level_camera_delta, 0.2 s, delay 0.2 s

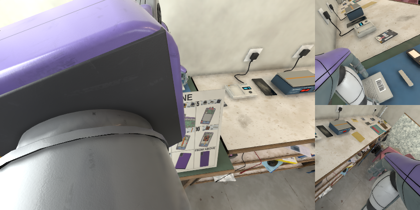R 292 132 16, 0 100 0, 94 0 34, 96, tips 15 -12 123, 21 106 124, 4 106 125, -13 107 122. L 126 495 582, 4 98 -20, -99 1 -14, 34, tips 15 -13 125, 15 -80 125, 6 -43 74, -10 -40 66. Base. Head 70 50. Camera 1385, 0 76 65, 100 0 0

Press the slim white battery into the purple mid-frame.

R500500500 L500501500500500500495t500496500i500503500m500500501r500501500 B500500500
